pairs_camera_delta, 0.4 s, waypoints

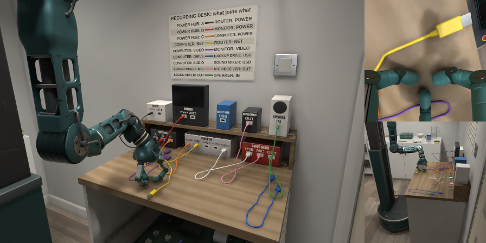R -119 219 849, 2 97 25, -99 5 -11, 24, tips 0 -20 137, 18 10 136, -18 10 136. Base. Camera 430, -2 -97 -26

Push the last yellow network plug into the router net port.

position x=-1 y=-29 z=-5 thumb thumb_x=+0 thumb_y=+0 thumb_z=+0 index index_x=+0 index_y=+0 index_z=-1 middle middle_x=+0 middle_y=+0 middle_z=+0 | base forward=+0 left=+0 turn_left=+0.0
